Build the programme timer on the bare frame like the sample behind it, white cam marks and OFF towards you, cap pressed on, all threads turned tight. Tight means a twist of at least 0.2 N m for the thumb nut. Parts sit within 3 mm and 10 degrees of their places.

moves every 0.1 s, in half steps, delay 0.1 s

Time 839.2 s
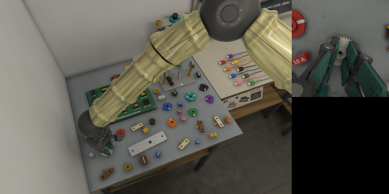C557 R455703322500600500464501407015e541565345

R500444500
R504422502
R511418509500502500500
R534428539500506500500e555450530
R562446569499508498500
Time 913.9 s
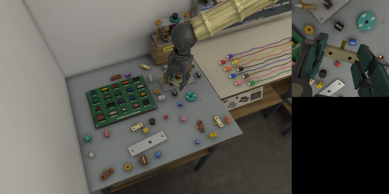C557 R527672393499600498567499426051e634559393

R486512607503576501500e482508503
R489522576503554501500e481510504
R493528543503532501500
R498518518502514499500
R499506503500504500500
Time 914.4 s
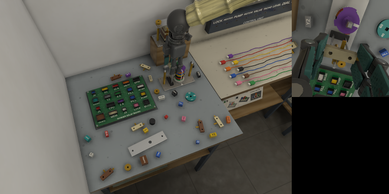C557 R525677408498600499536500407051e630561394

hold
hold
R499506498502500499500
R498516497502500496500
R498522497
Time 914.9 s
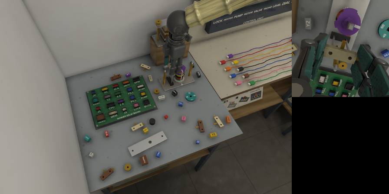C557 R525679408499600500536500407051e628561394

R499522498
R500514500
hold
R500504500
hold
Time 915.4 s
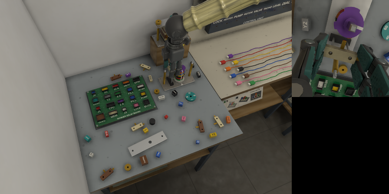C557 R525683408500600500536500407051e627563395

R501498497502500499500
hold
R499510498
R500528500
R500550500e488528511
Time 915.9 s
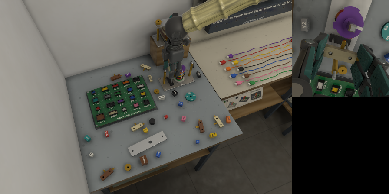C557 R525685408500600500536500407051e625563395

R499568498e482538513
R499566498
R499546498
R499524498
hold
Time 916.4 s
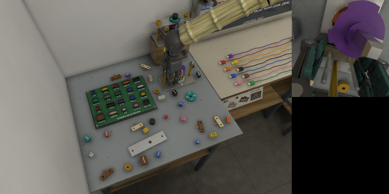C557 R525700408501600500536500407051e621571397

hold
R500500500
hold
R502500499500500500510
R500500500500500500509
hold
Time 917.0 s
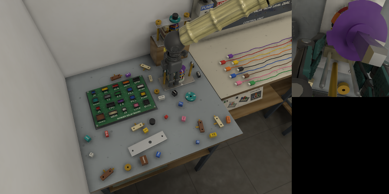C557 R525700408500600500536500407061e621571397

R499498498
hold
hold
hold
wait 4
R500472500500500500516
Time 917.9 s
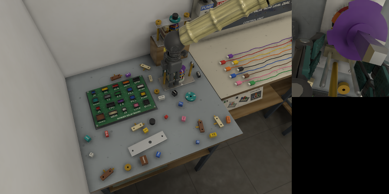C557 R525700408500600500536500407060e621571397

R500442500e524478496
R497414499500498500500
R488404501500490500500
R453412503500468500500
R419436505499446498500e453504496
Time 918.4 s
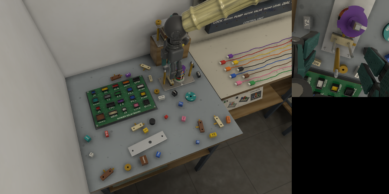C557 R519676409500600500551500414076e625562394

R390468510499428498500e422532500
R377496515500416500500e401546498
R371514514500412500500e389558494
R370524509501412502500e387568491
R373534510499412503500e389574484
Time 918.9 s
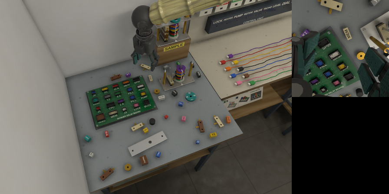C557 R485677412501600500597499477076e598575393

R377542512499414503500e389580477
R381548511501420502500e388584468
R392552509501428502500e398582461
R420548504502446503500e425568469
R453540503502466503500
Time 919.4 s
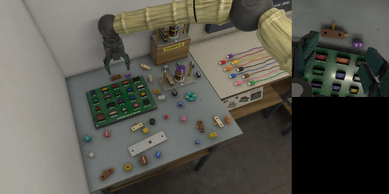C557 R459688414501600499593499537076e570597384

R481524504502484503500
hold
hold
hold
R500500500500500500485
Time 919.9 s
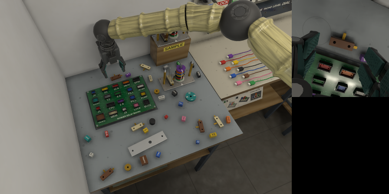C557 R457691415500600500590500543076e567600383

R500500500
hold
hold
R499512498
R501538497
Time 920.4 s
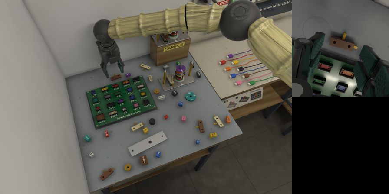C557 R457692415500600500590500543061e567600383

R501556497
R500556500
R500540500
hold
hold
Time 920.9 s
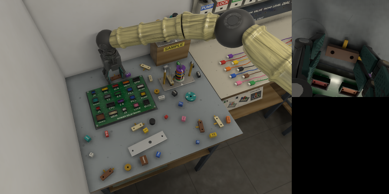C557 R457704415500600500590500543061e565607382

R499498498500500500483
hold
hold
hold
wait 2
R500474500500500500490
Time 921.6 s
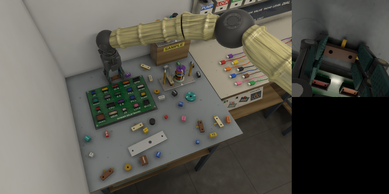C557 R457704415500600500590500543051e565607382

R500444500e511470505
R504416499500502500500e517456507
R513404498500508500500e524442510
R543408495499530498500e555426520
R578420493499554498500e583418532
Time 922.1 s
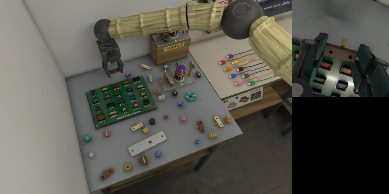C557 R461683414500600500594500533051e573592385

R605438491497572499500e605418537
R621454489497582499500e616424534
R625470487496586498500e619432527
R625478487494588499500e616438520
R626488486494588499500e614446514
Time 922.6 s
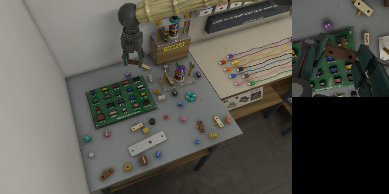C557 R492671411498600499591501459051e604571394

R626496486497588499500e612452508
R623508488497586499500e604460503
R611518489497578499500e592470500
R579528491497556499500
R547534494499532498500
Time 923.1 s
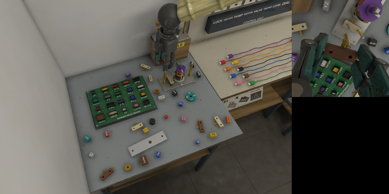C557 R521673408496600499545501411051e631562395

R520522498499514498500
R504508499
hold
hold
R499508498504500495500
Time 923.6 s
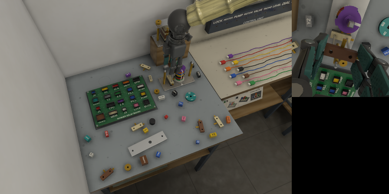C557 R525677408496600498536500407051e632562395

R499516498504500492500
R496522498503500493500
R499522498
R502514499
hold
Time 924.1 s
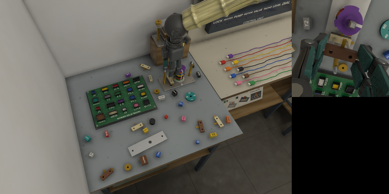C557 R525682408500600500536500407051e627562394

R500500500
hold
R500502500
R500516500e499512506
R499534498e491520508
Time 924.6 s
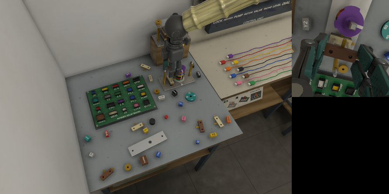C557 R525683408500600500536500407051e626563395

R499552498e484526509
R499558498
R502548499
R500528500
R501514497
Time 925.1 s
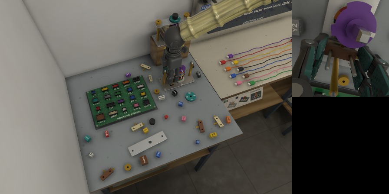C557 R525696408500600500536500407051e622569397

hold
hold
R500502500
R500502500500500500510
R500502500500500500509
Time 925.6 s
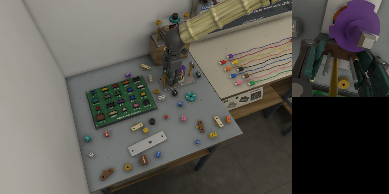C557 R525696408500600500536500407052e622569397

hold
hold
hold
hold
hold
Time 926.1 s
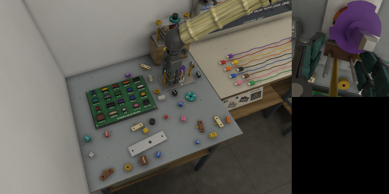C557 R525697408500600500536500407060e622569397

R499474498500500500516
R499444498e523476494
R495414493500502500500e528466491
R490402482500504500500e520454484
R471414454500514500500e493446476
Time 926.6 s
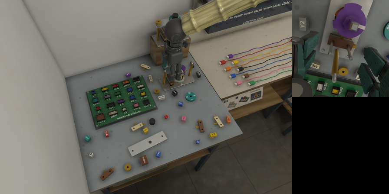C557 R523678405500600500533500406076e627562394

R452434424500524500500e462448470
R439460401499530498500e438454467
R433480393499534498500e422460464
R435496392500534500500e415466461
R435506392500534500500e410472458
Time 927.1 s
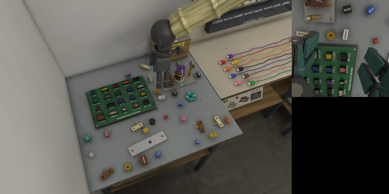C557 R507671378500600500503500400076e610549385

R434512390500534500500e405478454
R432516391500534500500e405482451
R433518393500534500500e405486447
R436522393498534501500e404488442
R436526393498534501500e405492437
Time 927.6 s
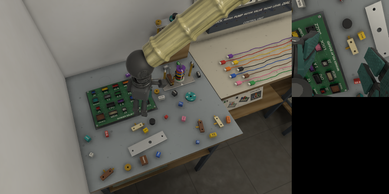C557 R490675351501600500473501404076e582544369

R436526393500532500500e405498432
R436528393500532500500e407504428
R434530395499534503500e409506424
R436532393499534503500e414510421
R438532397500532500500e417516419
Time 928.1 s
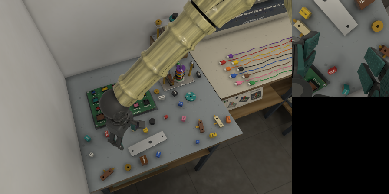C557 R471684318501600500441501419076e556545348

R438534397500532500500e420520416
R440532403499530503500e429522418
R454526423499524503500e446520435
R469518448500516500500
R485508479498508501500
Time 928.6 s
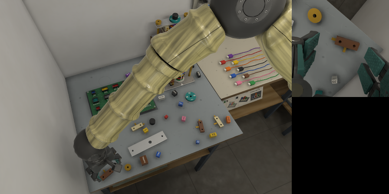C557 R459691298501600501425501434076e539551329

R497502495
hold
hold
R500526500500498500485
R500552500500496500500
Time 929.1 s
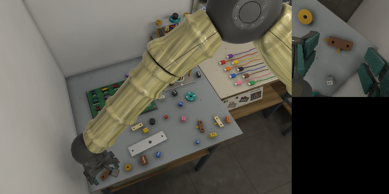C557 R458694297500600500425500434076e538552328

R500560500
R500548500
R502528499e489518498
Re498506501
hold
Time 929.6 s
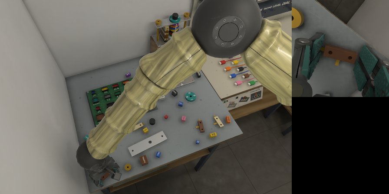C557 R458704297500600500426500433061e534559327

R502498499500500500483
hold
R500500500
hold
hold
hold
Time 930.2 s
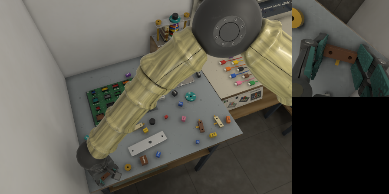C557 R458704297500600500426500433051e534558327

R500474500500500500490
R500444500e521466505
R502422503e531454510
R507418510500504500500e537450511
R524428539500520500500e547446519
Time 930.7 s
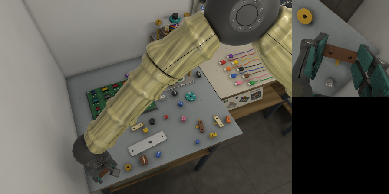C557 R459689298500600500425500434051e540549329

R543442573500538500500e557444529
R558456594499548498500e561448536
R566464605501552497500e563450534
R565470608502554499500e563456532
R565472608502556499500
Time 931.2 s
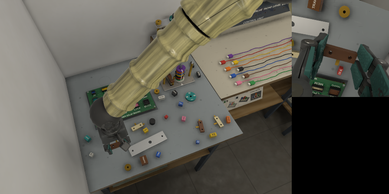C557 R476676327499600500402499478051e557534338

R568476609501554497500
R566478610502554499500e557468526
R566482610502556499500
R566484610502556499500
R568486609502556499500e550482524
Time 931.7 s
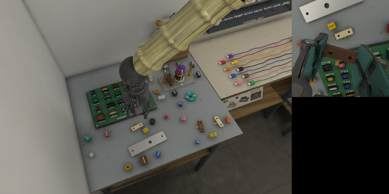C557 R494671357500600500405500531051e573526345

R569488610502556499500
R568490613500556500500
R566494610500556500500e539494524
R566498610502556499500e534500525
R566504610502554499500e526506523
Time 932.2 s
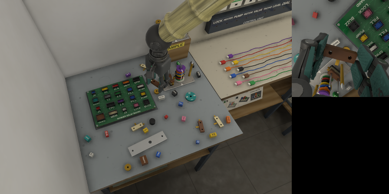C557 R511669385499600499431500572051e586524353

R565512608502554499500e521512527
R560522597502550499500e512518528
R543532570502536499500e500524524
R523536537502520499500e491524518
R509524516
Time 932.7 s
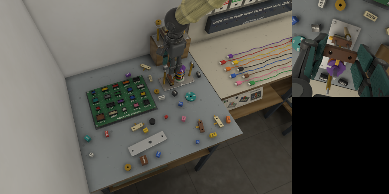C557 R525676407500600499464501593051e589529361

hold
hold
hold
R499510498
R499518498
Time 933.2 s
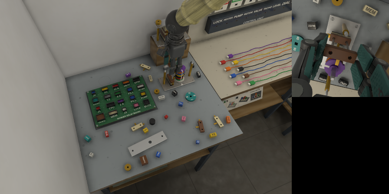C557 R525678408500600500464500593051e588530361

R499522498500502500500
R500522500
R500514500
hold
hold
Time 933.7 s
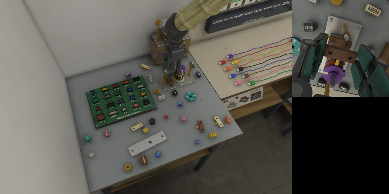C557 R525682408500600500465500594051e586532362

hold
R501526497
R499554498
R499560498e479536519
R499544498e488530518
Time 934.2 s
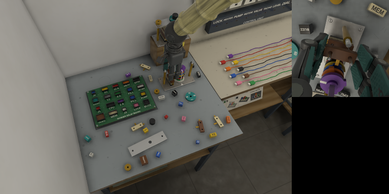C557 R525692408500600500465500594051e583538365

R499522498
hold
hold
R500498500500500500510
R500498500500500500509
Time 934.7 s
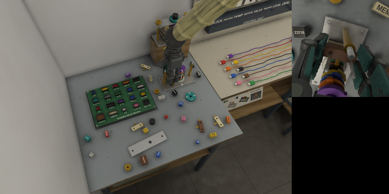C557 R525694408500600500465500594052e582540366

hold
hold
hold
hold
R499472498500500500516
R501442497
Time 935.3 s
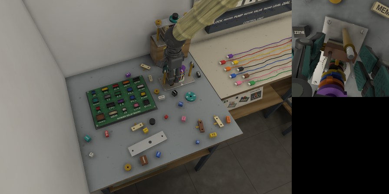C557 R525690408500600500465500594070e583538365

R509408489e540440470
R522390475e555424460
R544404450500498500500e558418450
R567436425e556424447
R580476411499498498500e546440451
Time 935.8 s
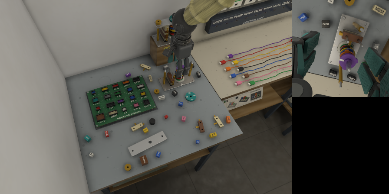C557 R534668397499600501464499593076e596518353

R583508406499496498500e532456458
R585530405e516470467
R583542409499498498500e501480473
R580550411499498498500e486492480
R578556412499498498500e475500485
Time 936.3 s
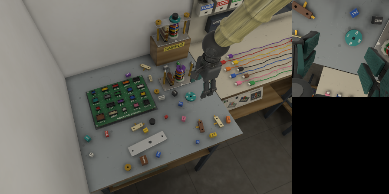C557 R559678370500600501461499592076e599510344

R577560415499498498500
R572560418499498498500
R556548437499498498500
R536536458
R520518479
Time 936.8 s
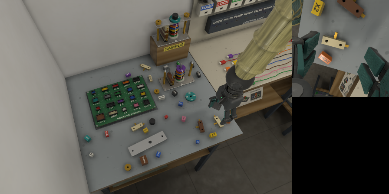C557 R574691353500600500460500592076e587515342

hold
hold
hold
R500526500500500500485
R500552500
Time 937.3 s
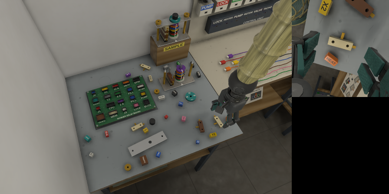C557 R575695352500600500460500592070e585517343

R500560500
R500552500
R501530497
R501508497
hold
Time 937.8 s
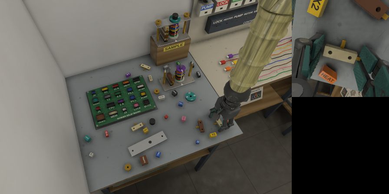C557 R575704353500600500460500592061e575527348

R500498500500500500483
hold
hold
hold
hold
hold
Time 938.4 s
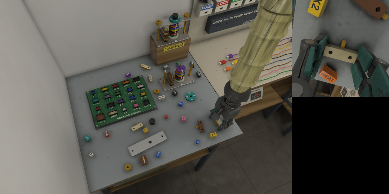C557 R575704353500600500460500592051e575527348

R500474500500500500490
R500444500
R499424498500496500500
R493422505500488500500
R478432525500462500500e584450488
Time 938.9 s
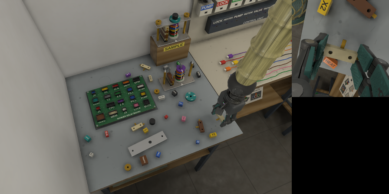C557 R575690353500600500456500590051e588514341

R462444543498436501500e589470516
R454458553498422501500e584490537
R451464553500414500500e582506552
R450470554500412500500
R450472554500414500500
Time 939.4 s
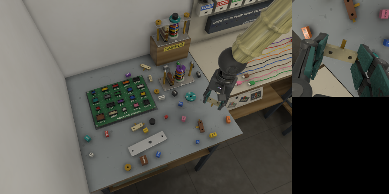C557 R561677368501600500404501529051e612512352

R451478553500414500500
R450480554501414502500e568550570
R450482554499414503500
R451484553498414501500
R451486553500414500500e534560559
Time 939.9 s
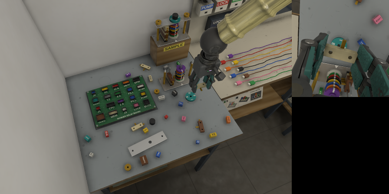C557 R549672382500600500410500456051e629526371

R449488552501414502500e526562555
R450490551501412502500e515562550
R451494553500412500500e506560544
R451500553498414501500e500560542
R451504553499414503500e492558537
